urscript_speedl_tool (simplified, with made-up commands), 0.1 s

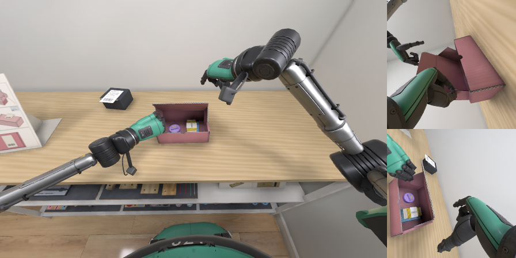R 75 239 386, 8 91 41, -71 -23 66, 72, tips 15 -12 123, 15 106 124, 6 44 74, -10 40 66, -22 39 60. L -138 366 374, -5 37 93, -98 18 -12, 0, tips 15 -40 124, 17 -53 124, 6 -45 63, -10 -43 56, -22 -42 51. Base. Head -4 43. Camera 485, 0 74 67, 100 -1 0

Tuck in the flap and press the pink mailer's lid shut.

right: speedl(in_tool([0.070, 0.118, -0.026, 0.05, 0.12, 0.68]), a=5)
right: rq_move(65)
right: set_thumb([0.000, 0.000, 0.000])
right: set_index([0.000, 0.000, 0.000])
right: set_middle([0.000, 0.000, 0.000])
right: set_ring([0.000, 0.000, 0.000])
right: set_little([0.000, 0.000, 0.000])
left: speedl(in_tool([0.000, 0.000, 0.000, 0.00, 0.00, 0.00]), a=5)
left: rq_move(255)
left: set_thumb([0.000, 0.000, 0.000])
left: set_index([0.000, 0.000, 0.000])
left: set_middle([0.000, 0.000, 0.000])
left: set_ring([0.000, 0.000, 0.000])
left: set_little([0.000, 0.000, 0.000])
set_base([0.000, 0.000, 0.00])
set_head([0.00, 0.00])
